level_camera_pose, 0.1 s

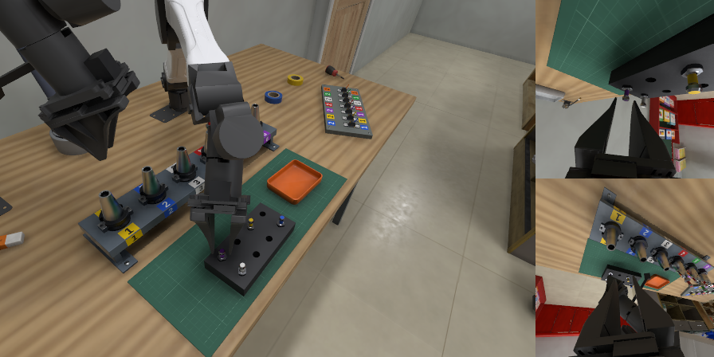R -221 271 328, 38 92 3, -7 0 100, 26. L -40 414 262, 0 72 -69, 100 0 1, 26. Camera 472, 6 69 72, 100 -9 0
R445568332538592503493500600026 L490603315500572431600500501026

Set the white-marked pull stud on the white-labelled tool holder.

L490605315501572430600500501027
